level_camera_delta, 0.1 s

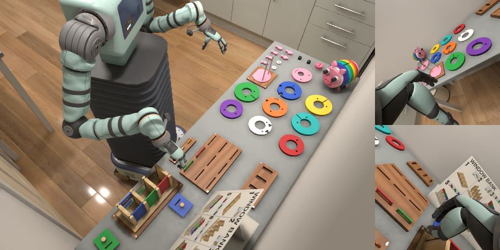R -61 902 466, 0 100 -1, 76 -1 -65, 17, tips 13 25 104, 17 54 105, 3 54 105. L 99 884 1043, 0 100 0, -96 0 28, 81, tips 13 10 103, 18 -89 104, 3 -90 105. Base. Camera 1023, -2 82 57, 100 3 0

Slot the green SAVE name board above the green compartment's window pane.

R529531522501498500501t500500500i500500500m500500500 L500500500500500500500 B500500500
